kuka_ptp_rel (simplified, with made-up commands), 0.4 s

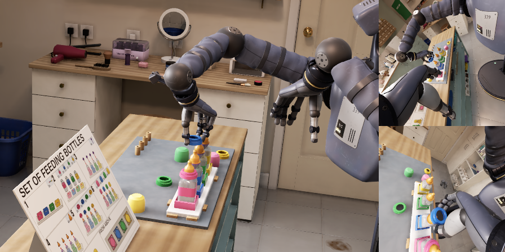R joints 110 19 -114 75 124 -115 -161, 503 -163 193, 0 0 -100, -84 -54 0, 43, tips 15 16 125, 24 74 125, 6 74 125, -10 43 56, -22 41 51. L joints 95 64 -55 115 127 -90 -21, 370 200 342, 0 0 -100, -9 100 0, 96, tips 15 12 123, 21 -106 124, 4 -106 125, -13 -107 122, -28 -104 102. Torso joints 662. Camera 1022 1429 784, -29 -91 -32, -96 28 7

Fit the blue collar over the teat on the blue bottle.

R: PTP_REL {A1 -0.25, A2 0.52, A3 -0.05, A4 3.32, A5 -2.12, A6 0.90, A7 -2.21}
R: GRIP(27.6)
L: PTP_REL {A1 0.04, A2 0.14, A3 0.08, A4 0.11, A5 0.11, A6 -0.01, A7 0.02}
